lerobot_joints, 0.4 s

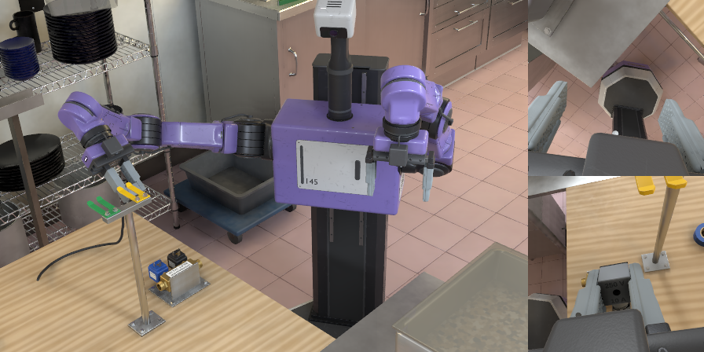R joints 113 60 103 66 -20 -110 -6, 577 -346 250, 38 66 -65, 86 -50 0, 27. L joints 141 0 14 24 64 -163 80, 554 208 305, 0 0 -100, 0 -100 0, 94. Torso joints 567. Base. Camera 1805 329 1084, -82 -26 -51, -27 96 -5
{"right_j1.pos": 113.3, "right_j2.pos": 60.5, "right_j3.pos": 102.9, "right_j4.pos": 66.4, "right_j5.pos": -19.6, "right_j6.pos": -109.6, "right_j7.pos": -5.7, "right_grip.pos": 29, "left_j1.pos": 141.5, "left_j2.pos": -0.3, "left_j3.pos": 14.2, "left_j4.pos": 24.1, "left_j5.pos": 63.9, "left_j6.pos": -163.3, "left_j7.pos": 80.4, "left_grip.pos": 100, "t1.pos": 567.0, "forward.pos": 0.0, "left.pos": 0.0, "turn_left.pos": 0.0}

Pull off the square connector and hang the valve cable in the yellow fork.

{"right_j1.pos": 108.1, "right_j2.pos": 60.0, "right_j3.pos": 109.5, "right_j4.pos": 59.6, "right_j5.pos": -14.4, "right_j6.pos": -96.7, "right_j7.pos": -18.2, "right_grip.pos": 19, "left_j1.pos": 141.8, "left_j2.pos": -0.3, "left_j3.pos": 14.1, "left_j4.pos": 24.6, "left_j5.pos": 63.0, "left_j6.pos": -162.1, "left_j7.pos": 79.4, "left_grip.pos": 100, "t1.pos": 567.5, "forward.pos": -0.1, "left.pos": 0.0, "turn_left.pos": 0.0}
